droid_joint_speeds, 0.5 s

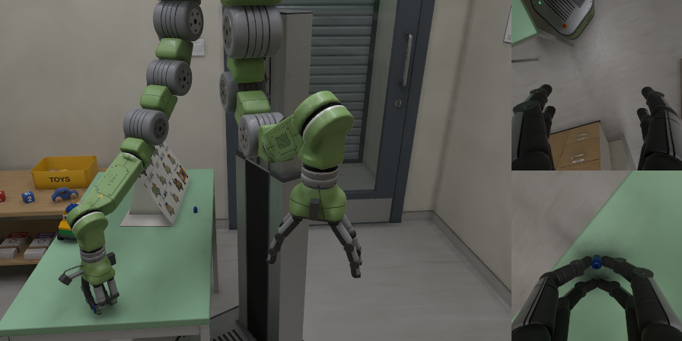R joints -33 25 12 28 159 76 -93, 465 57 738, 0 0 -100, 25 -97 0, 11, tips 19 -13 146, 18 14 146, -18 7 143, -18 -6 144. L joints 75 -27 83 62 74 -163 -50, 179 556 1066, 0 0 -100, -65 76 0, 126, tips 18 74 147, 18 -74 147, -18 -74 147, -18 74 147. Torso joints 834. Base. Camera 611 1027 1507, -50 -77 -40, -84 55 0

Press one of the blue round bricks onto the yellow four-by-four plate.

[0.08, -0.55, 0.52, 0.47, -0.21, 0.55, 0.46, 1.00, 0.000, 0.000, 0.000, 0.000, 0.000, 0.000, 0.000, 0.000, 0.000, 0.000, 0.000, 0.000, 0.00, 0.00, 0.00, 0.00, 0.00, 0.00, 0.00, 0.00, 0.000, 0.000, 0.000, 0.000, 0.000, 0.000, 0.000, 0.000, 0.000, 0.000, 0.000, 0.000, 0.000, 0.000, 0.000, 0.000]
